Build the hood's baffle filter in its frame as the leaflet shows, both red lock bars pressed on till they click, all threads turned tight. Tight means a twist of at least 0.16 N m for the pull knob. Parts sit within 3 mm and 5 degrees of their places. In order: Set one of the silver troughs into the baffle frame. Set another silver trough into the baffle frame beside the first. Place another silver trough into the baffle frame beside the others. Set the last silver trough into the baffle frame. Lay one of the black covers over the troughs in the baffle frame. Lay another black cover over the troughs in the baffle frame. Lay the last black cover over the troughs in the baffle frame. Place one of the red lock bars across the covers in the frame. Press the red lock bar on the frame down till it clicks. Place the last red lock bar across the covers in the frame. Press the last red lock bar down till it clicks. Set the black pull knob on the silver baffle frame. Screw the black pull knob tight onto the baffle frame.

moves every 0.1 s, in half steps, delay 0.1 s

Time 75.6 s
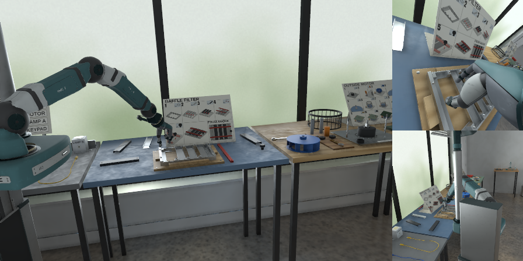C515 R451619622494600506565499576030t515516624i515577626m506544574e399515535

R471498505487468484500
R471500505489468483500
R473500504491468482500
R471500503491468482500
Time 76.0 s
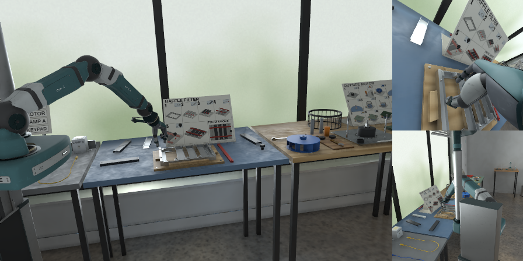C515 R445619623505600498546500589030t515516624i515577626m506544574e396513536

R471500503492468481500
R470500501492468481500
R470500501494468479500
R470500501497470480500
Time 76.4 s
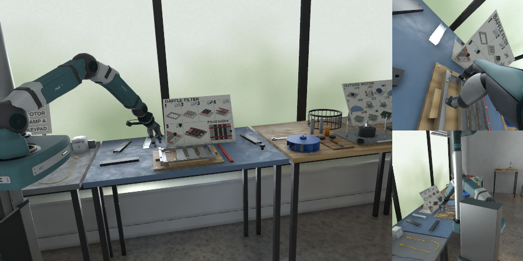C515 R440619623520598495524500597030t515516624i515577626m506544574e393511537

R470502501497470480500
R470502501498470478500
R467500501497470477500
R469500499500470477500
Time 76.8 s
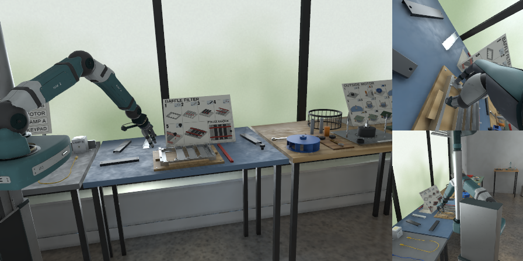C515 R435619623536593499502500600030t515516624i515577626m506544574e390508538

R466502499501472476500
R466502499503472475500
R466502499503472475500
R466502499504474473500
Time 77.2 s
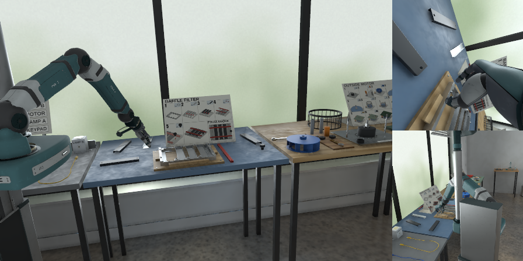C515 R429619624551585509482500598030t515516624i515577626m506544574e386506538

R463504499507474474500
R465504498507476474500
R468504498507480477500
R476502499506484482500
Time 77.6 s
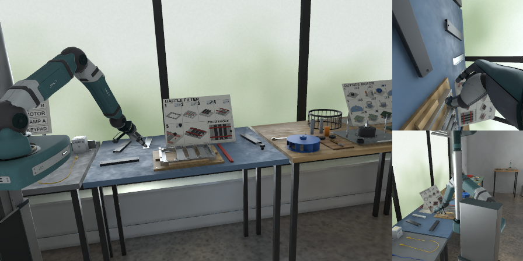C515 R423619624562575521467500594030t515516624i515577626m506544574e383505539

R483502498506490488500
hold
hold
R498500501502500499500
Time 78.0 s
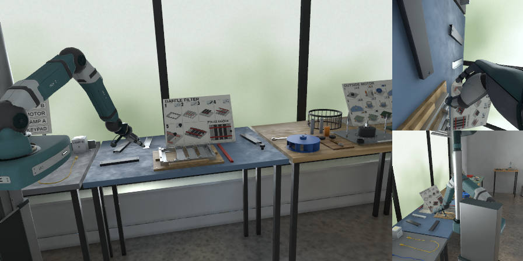C515 R420619624566570527462500592030t515516624i515577626m506544574e382506540

hold
R499500498500500500500
hold
B503500502
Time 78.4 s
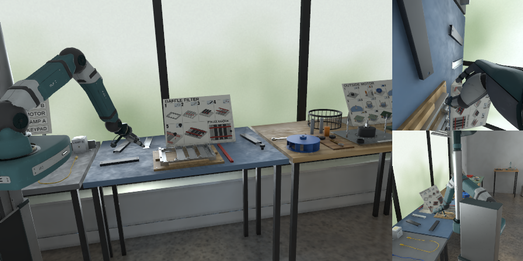C515 R420619624566570528461500592030t515516624i515577626m506544574e382506540

B508500506
B514500511
B521500517
B527501522
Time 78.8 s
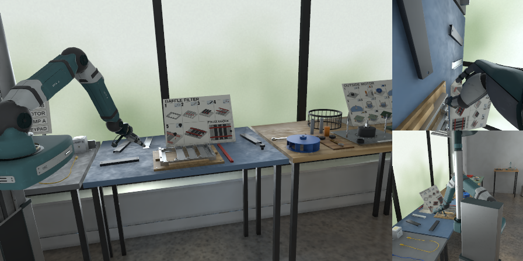C515 R421619626566570529459500591030t515516624i515577626m506544574e385506540

R500500500 B533501527
B538501530
R498500501 B543501533
B548502538
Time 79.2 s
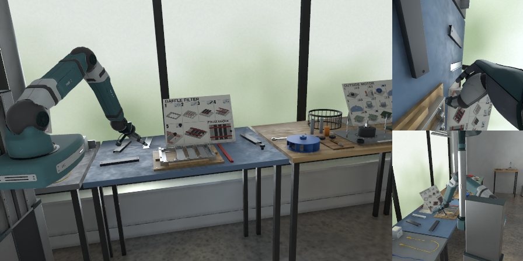C515 R422619631563570535451500587030t515516624i515577626m506544574e394506543

B553502542
B558502545
B562503548
B566503553
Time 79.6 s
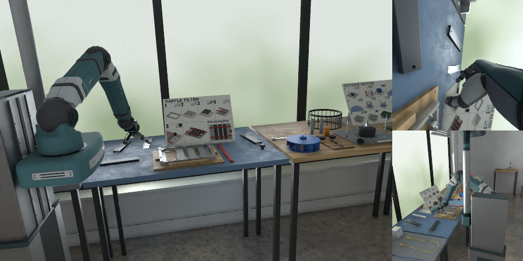C515 R424619639558570543441500580030t515516624i515577626m506544574e407506548

B569504554
B571504556
R500500500 B573504558
B576504558
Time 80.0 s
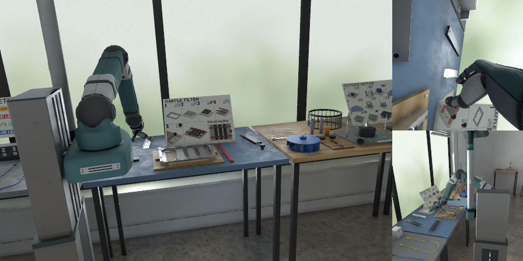C515 R425619649550570552428500570030t515516624i515577626m506544574e423506557

B578504560
B578505562
B578505562
B578505561
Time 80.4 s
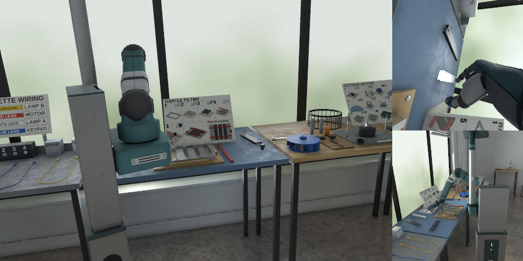C515 R423619661540570560417500556030t515516624i515577626m506544574e438506569

B578505559
B577505559
B575504557
B573504556
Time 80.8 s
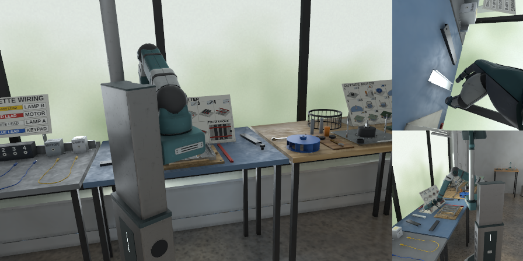C515 R421619672529570566409500541030t515516624i515577626m506544574e451506584

B571504556
B568504554
B564504550
B560503546
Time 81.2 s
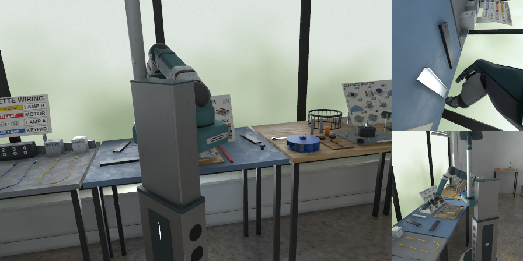C515 R417619681518570569403500526030t515516624i515577626m506544574e460506599

B557503543
B552502540
B547502536
B542502531
